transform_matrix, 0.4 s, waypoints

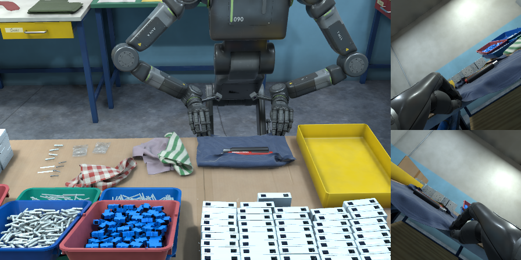R 311 -167 2, 75 15 -64, 64 6 77, 0, tips 14 40 125, 22 49 125, 4 55 125, -13 46 122, -28 49 109. L 314 81 4, 76 -15 -64, -64 6 -77, 0, tips 14 -39 125, 21 -50 126, 4 -49 126, -13 -47 122, -28 -49 109. Base. Camera 1562 -225 808, -85 1 -53, 2 100 -1
right matrix: -0.155 0.638 0.754 0.311 0.987 0.064 0.149 -0.167 0.047 0.767 -0.639 0.002; gripper: 0.000; thumb: 0.014 0.040 0.125; index: 0.022 0.049 0.125; middle: 0.004 0.055 0.125; ring: -0.013 0.046 0.122; little: -0.028 0.049 0.109
left matrix: -0.152 -0.635 0.757 0.314 -0.987 0.056 -0.150 0.081 0.053 -0.770 -0.636 0.004; gripper: 0.000; thumb: 0.014 -0.039 0.125; index: 0.021 -0.050 0.126; middle: 0.004 -0.049 0.126; ring: -0.013 -0.047 0.122; little: -0.028 -0.049 0.109
base: 0.000 0.000 0.000

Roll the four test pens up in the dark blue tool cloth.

right matrix: -0.153 0.671 0.726 0.318 0.987 0.073 0.141 -0.167 0.041 0.738 -0.674 0.022; thumb: 0.017 0.060 0.117; index: 0.020 0.038 0.120; middle: 0.004 0.050 0.123; little: -0.027 0.049 0.109
left matrix: -0.154 -0.664 0.732 0.320 -0.987 0.064 -0.150 0.082 0.053 -0.745 -0.665 0.023; thumb: 0.017 -0.061 0.117; index: 0.020 -0.039 0.121; middle: 0.005 -0.043 0.123; little: -0.028 -0.050 0.109
